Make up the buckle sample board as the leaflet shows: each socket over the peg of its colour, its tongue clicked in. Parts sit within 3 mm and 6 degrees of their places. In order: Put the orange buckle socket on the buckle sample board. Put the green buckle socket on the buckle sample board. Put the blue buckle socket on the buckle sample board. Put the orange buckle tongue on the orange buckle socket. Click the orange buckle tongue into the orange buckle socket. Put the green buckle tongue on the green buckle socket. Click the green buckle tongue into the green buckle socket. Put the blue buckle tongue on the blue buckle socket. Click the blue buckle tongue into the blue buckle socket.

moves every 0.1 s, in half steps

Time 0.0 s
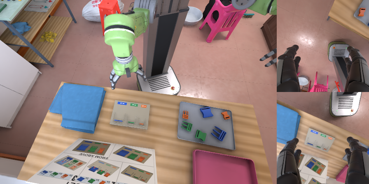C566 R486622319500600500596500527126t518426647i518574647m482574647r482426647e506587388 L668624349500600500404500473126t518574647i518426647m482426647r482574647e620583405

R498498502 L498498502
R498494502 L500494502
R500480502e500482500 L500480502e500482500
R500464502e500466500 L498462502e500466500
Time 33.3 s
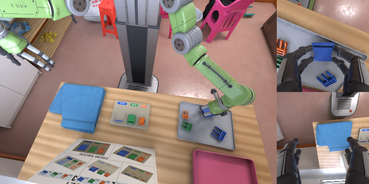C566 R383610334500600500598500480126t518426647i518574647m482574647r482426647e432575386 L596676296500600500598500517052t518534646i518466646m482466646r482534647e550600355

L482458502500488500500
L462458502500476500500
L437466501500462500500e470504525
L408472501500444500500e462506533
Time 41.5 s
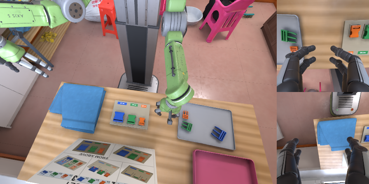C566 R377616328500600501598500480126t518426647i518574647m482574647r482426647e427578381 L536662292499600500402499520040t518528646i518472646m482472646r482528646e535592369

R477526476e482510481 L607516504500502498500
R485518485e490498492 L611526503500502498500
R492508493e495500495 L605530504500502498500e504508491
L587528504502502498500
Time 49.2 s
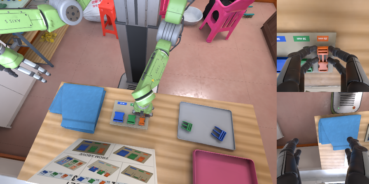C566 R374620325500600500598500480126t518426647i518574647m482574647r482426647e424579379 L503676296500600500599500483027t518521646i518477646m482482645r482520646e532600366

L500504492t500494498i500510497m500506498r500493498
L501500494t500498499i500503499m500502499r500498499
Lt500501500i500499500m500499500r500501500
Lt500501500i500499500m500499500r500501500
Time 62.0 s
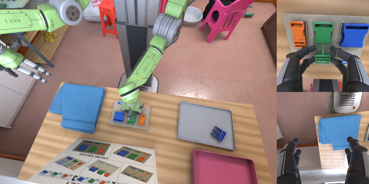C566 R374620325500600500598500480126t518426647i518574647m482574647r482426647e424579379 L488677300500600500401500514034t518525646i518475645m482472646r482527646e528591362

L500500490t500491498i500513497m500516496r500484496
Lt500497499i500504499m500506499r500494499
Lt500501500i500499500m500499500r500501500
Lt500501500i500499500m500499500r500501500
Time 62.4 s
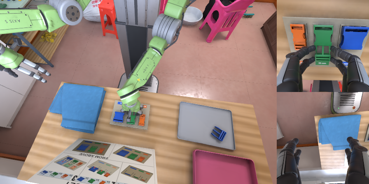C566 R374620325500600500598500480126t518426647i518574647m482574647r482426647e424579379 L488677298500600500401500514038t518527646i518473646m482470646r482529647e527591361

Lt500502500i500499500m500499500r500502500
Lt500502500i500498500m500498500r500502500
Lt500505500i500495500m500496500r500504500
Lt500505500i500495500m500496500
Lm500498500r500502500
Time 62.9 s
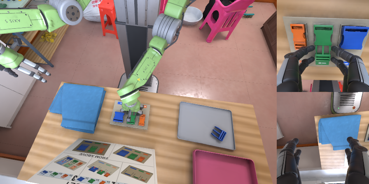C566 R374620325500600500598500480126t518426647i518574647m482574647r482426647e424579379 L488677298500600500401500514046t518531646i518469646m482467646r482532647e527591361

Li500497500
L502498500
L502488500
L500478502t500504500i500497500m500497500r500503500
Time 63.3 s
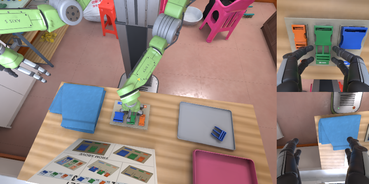C566 R374620325500600500598500480126t518426647i518574647m482574647r482426647e424579379 L488675298500600500401500514050t518533646i518467646m482467646r482533647e527591361

L500478502500506500500t500509500i500491500m500491500r500509500
L500480498500516500500t500514500i500486500m500486500r500514500
L502490498500532500500t500517500i500483500m500483500r500517500
L501496494500548500500t500518500i500482500m500482500r500519500
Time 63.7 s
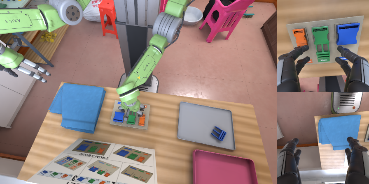C566 R374620325500600500598500480126t518426647i518574647m482574647r482426647e424579379 L488672298500600500405500532082t518549646i518452646m482452647r482548647e527590361

L501498494500554500500t500517500i500482500m500482500r500518500
L501498494500552500500
L501500494500552500500i500493500
L501498494500554500500
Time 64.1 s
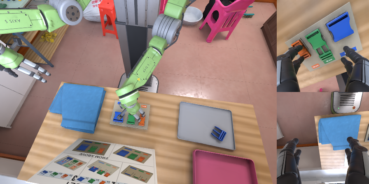C566 R374620325500600500598500480126t518426647i518574647m482574647r482426647e424579379 L488672296500600500425500567110t518563646i518437646m482437647r482563647e527591360

L501498494500556500500
L500498492500558500500
L501500494500558500500
L501500494500556500500
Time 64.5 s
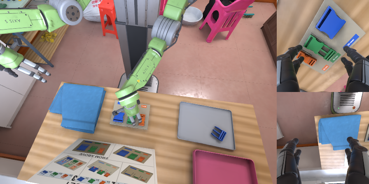C566 R374620325500600500598500480126t518426647i518574647m482574647r482426647e424579379 L487672294500600500460500592111t518563646i518436646m482437647r482563647e526591359

L501498494500552500500
L501498494500550500500
L501500496500548500500
L499498496500544500500
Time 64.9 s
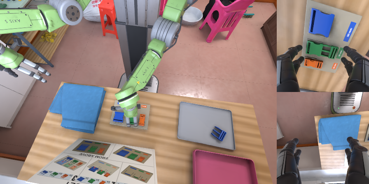C566 R374620325500600500598500480126t518426647i518574647m482574647r482426647e424579379 L487672293500600500497500600111t518563646i518436646m482437647r482563647e526592357

L499498496500536500500
L502502498500530500500
L502512500500518500500
L502518500
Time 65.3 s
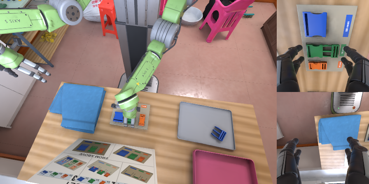C566 R374620325500600500598500480126t518426647i518574647m482574647r482426647e424579379 L487674292500600500515500599111t518563646i518436646m482437647r482563647e525593357

L500518500
L502516502t500495500i500503500m500503500r500498500
L502508498t500490500i500509500m500508500r500492500
L501502496t500487500i500513500m500512500r500489500
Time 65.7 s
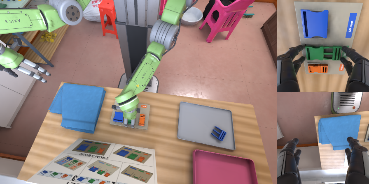C566 R374620325500600500598500480126t518426647i518574647m482574647r482426647e424579379 L487677291500600500515500599099t518557646i518442646m482441647r482559647e525594356

L499498496i500513500m500512500r500489500
L501498496i500513500m500512500r500489500
L501498494t500497500i500513500m500512500r500489500
L501498494t500496500i500499500m500506500r500489500
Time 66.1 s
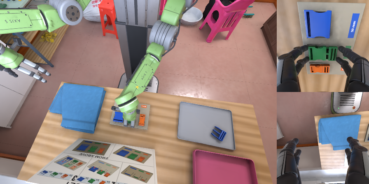C566 R374620325500600500598500480126t518426647i518574647m482574647r482426647e424579379 L487677290500600500515500599079t518549646i518454646m482454647r482546647e524593354

L501498496t500494500m500498500r500488500
L501500496t500492500r500495500
Lt500491500m500496500r500501500
Lt500496500
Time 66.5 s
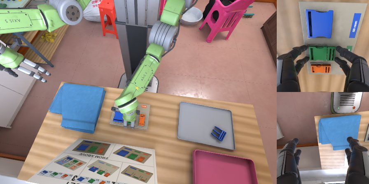C566 R374620325500600500598500480126t518426647i518574647m482574647r482426647e424579379 L487677289500600500515500599076t518542646i518450646m482451647r482543647e523593353

Lt500489499i500520499m500520498r500480497
Lt500475495i500540493m500540492r500461490
Lt500464489i500552484m500552483r500449480
Li500548485m500548484
Lt500474493i500536491m500537491r500461488
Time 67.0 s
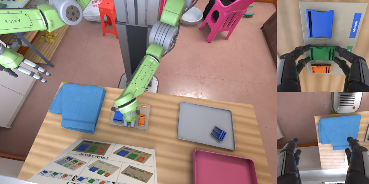C566 R374620325500600500598500480126t518426647i518574647m482574647r482426647e424579379 L487677289500600500515500599066t518539646i518457646m482457646r482539646e523593353

Lt500491499i500513499m500513499r500486499
Lt500501500i500499500m500499500r500501500
Lt500502500i500499500m500499500r500502500
Lt500502500i500498500m500498500r500502500
Lt500502500i500498500m500498500r500501500
Lt500505500i500495500m500495500r500505500
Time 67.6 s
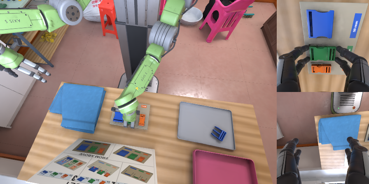C566 R374620325500600500598500480126t518426647i518574647m482574647r482426647e424579379 L487677289500600500515500599073t518543646i518455646m482455646r482544647e523593353

Lt500505500i500497500m500497500r500505500
Li500499500m500499500
Lt500501500r500501500
L500498502
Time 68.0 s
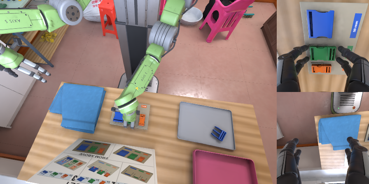C566 R374620325500600500598500480126t518426647i518574647m482574647r482426647e424579379 L487677289500600500515500599080t518548646i518452646m482452646r482548647e523593353

L500492502
L502484502
L510468500
L522458499500502500500t500497500i500503500m500503500r500497500
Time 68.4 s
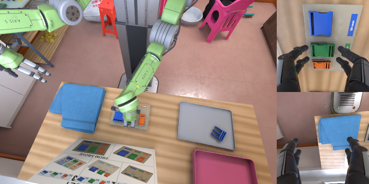C566 R374620325500600500598500480126t518426647i518574647m482574647r482426647e424579379 L488672288500600500515500599079t518548646i518452646m482453646r482548647e524592354

L542458495500506500500t500495500i500505500m500505500r500495500
L567464490500508500500i500505500m500505500r500495500
L596470482502512500500t500495500i500505500m500505500r500495500e525502513
L620474479502516500500t500495500i500507500m500507500r500493500e527504511
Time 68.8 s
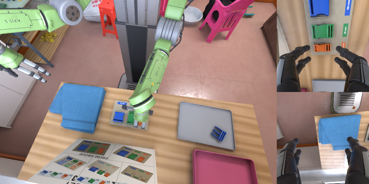C566 R374620325500600500598500480126t518426647i518574647m482574647r482426647e424580379 L504664285499600500523500597068t518542646i518458646m482458646r482542647e529592357

L630480477502516498500t500484499i500523497m500523497r500477497e526502505
L632484476500516498500t500496500i500506500m500506500r500494500e522500497
Re500498500 L632488476500516498500t500503500i500495500m500495500r500505500e520504490
L632492478500516498500t500508501r500512501
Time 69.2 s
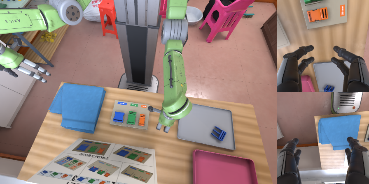C566 R374620325500600500598500480126t518426647i518574647m482574647r482426647e424579379 L533661280499600500535500594057t518537646i518465646m482465646r482535646e534592358

L632496476500516498500
L632500476502516498500
L632504476500516498500
L634506476500518498500
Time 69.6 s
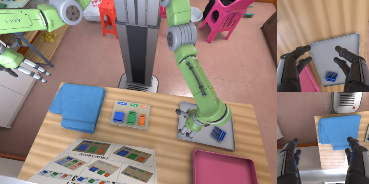C566 R374620325500600500598500480126t518426647i518574647m482574647r482426647e424579379 L561662275498600500546500589065t518540647i518460646m482460646r482540646e541592350

L632510476499518496500
L632514476499516496500
L630518477500516498500
L628520477500516498500
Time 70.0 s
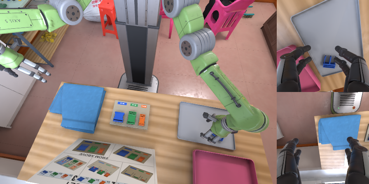C566 R374620325500600500598500480126t518426647i518574647m482574647r482426647e424579379 L589665270499600501557500582065t518540647i518460646m482460646r482540646e553590338

L610520481500514498500
L589520485497512497500
L561516489497508497500
L534510495
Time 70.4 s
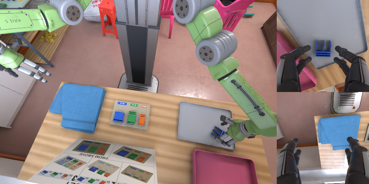C566 R374620325500600500598500480126t518426647i518574647m482574647r482426647e425579379 L607670267499600501563500578065t518540647i518460646m482460646r482540646e565585328

L514504497
hold
hold
L498498502
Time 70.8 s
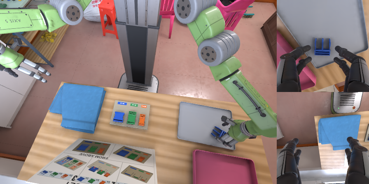C566 R374620325500600500598500480126t518426647i518574647m482574647r482426647e425579379 L608670267500600500562500578065t518540647i518460646m482460646r482540646e566584327

L500500502
L500512500500502500500
L498524498
L498528498
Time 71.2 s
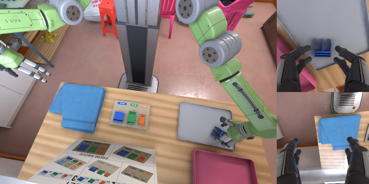C566 R374620325500600500598500480126t518426647i518574647m482574647r482426647e425579379 L607674266500600500563500578065t518540647i518460646m482460646r482540646e567584326

L498526500
L498520502
L498514502
L498506502
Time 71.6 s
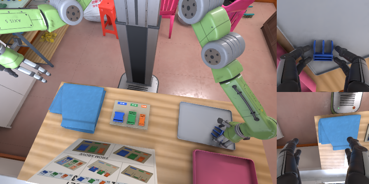C566 R374620325500600500598500480126t518426647i518574647m482574647r482426647e425579379 L607679266500600500563500578065t518540647i518460646m482460646r482540646e568583324

L498502502
hold
hold
Lt500497500i500503500m500503500r500497500
Lt500495500i500505500m500505500r500495500
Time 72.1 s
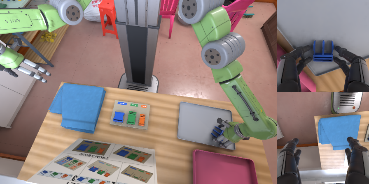C566 R374620325500600500598500480126t518426647i518574647m482574647r482426647e425579379 L607679266500600500563500578062t518539647i518461646m482461646r482539646e568583324

Lt500495500
Lt500495500i500505500m500505500r500495500
Lt500496500i500505500m500505500r500495500
hold
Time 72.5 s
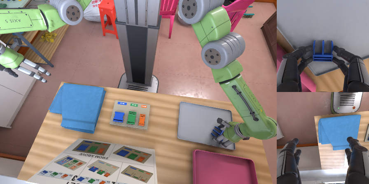C566 R374620325500600500598500480126t518426647i518574647m482574647r482426647e425579379 L607679266500600500563500578051t518533647i518466646m482465646r482535647e568583324

Lt500494499i500508499m500509499r500491499
Lt500492498i500512498m500514498r500486498
Lr500486497
Li500510498
hold
Li500509498r500488497
Lt500494499r500488498
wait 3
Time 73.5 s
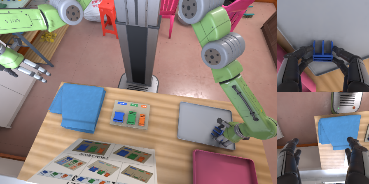C566 R374620325500600500598500480126t518426647i518574647m482574647r482426647e425579379 L607679266500600500563500578047t518532646i518469646m482466646r482534646e568583324

hold
L498496502
hold
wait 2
L498492502
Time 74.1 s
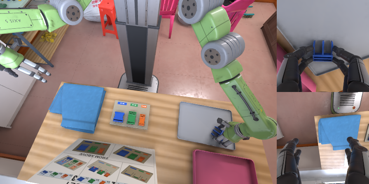C566 R374620325500600500598500480126t518426647i518574647m482574647r482426647e425579379 L607679266500600500563500578047t518532646i518469646m482466646r482534646e568583324

L498482502
L493468506500496500500
L481458508500492500500
L460458515500484500500
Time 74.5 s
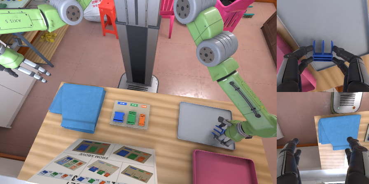C566 R374620325500600500598500480126t518426647i518574647m482574647r482426647e425579379 L605672267500600500560500580047t518532646i518469646m482466646r482534646e565585327

L439464521500474500500
L412472531500462500500
L389476536500452500500
L380482540500446502500e434522565
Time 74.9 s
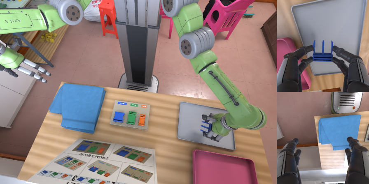C566 R374620325500600500598500480126t518426647i518574647m482574647r482426647e425579379 L585666273501600500533500594047t518532646i518469646m482466646r482534646e552590340

L380484540500446502500e442518563
L378488540500446502500
L380492540500446502500
L380496540500446502500
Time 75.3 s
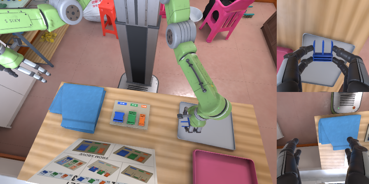C566 R374620325500600500598500480126t518426647i518574647m482574647r482426647e425579379 L559663281501600500494501600047t518532646i518469646m482466646r482534646e540592354

L379496538500446502500
L379498538501446504500
L382500539501446504500
L380504540500446502500
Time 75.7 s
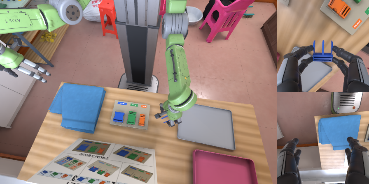C566 R374620325500600500598500480126t518426647i518574647m482574647r482426647e425579379 L533663289501600500455500589047t518532646i518469646m482466646r482534646e535591364

L380506540500446502500
L380508540498446502500
L380510540498446502500
L379514538501446504500
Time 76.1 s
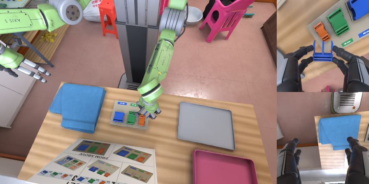C566 R374620325500600500598500480126t518426647i518574647m482574647r482426647e425579379 L507665297501600500424501565047t518532646i518469646m482466646r482534646e533589368

L381516537501448504500
L379518538499446504500
L384520539498448502500
L399520536500454502500e467504478
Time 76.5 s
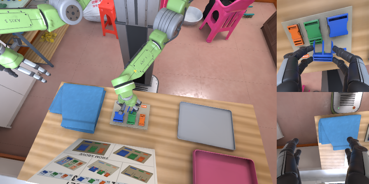C566 R374620325500600500598500480126t518426647i518574647m482574647r482426647e425579379 L481669304501600499405501532047t518532646i518469646m482466646r482534646e528588364

L418518528501464504500e469506480
Re500500498 L445516520501476504500e477506487
L468512511500484502500
L487506507
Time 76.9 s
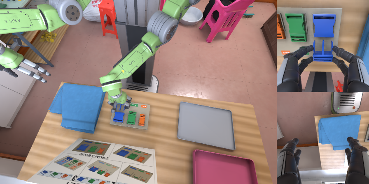C566 R374620325500600500598500480126t518426647i518574647m482574647r482426647e424579379 L471672308501600500401501515047t518532646i518469646m482466646r482534646e523589361

hold
hold
hold
hold
hold
